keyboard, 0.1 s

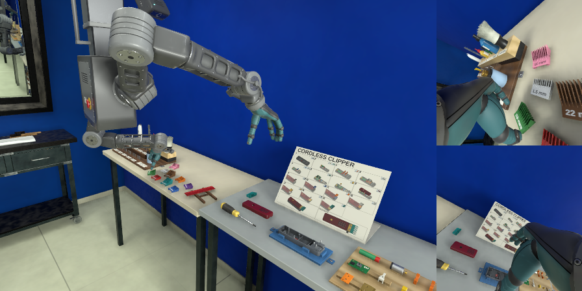R 165 254 907, 0 100 0, 83 0 55, 96, tips 15 -12 123, 21 106 124, 4 106 125, -13 107 122. L -385 620 1531, -37 93 -7, 17 -1 -98, 38, tips 15 -10 124, 15 -83 125, 6 -44 74, -10 -40 66. Base. Camera 1534, 1 30 95, 100 -3 0

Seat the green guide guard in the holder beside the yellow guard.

L> f1
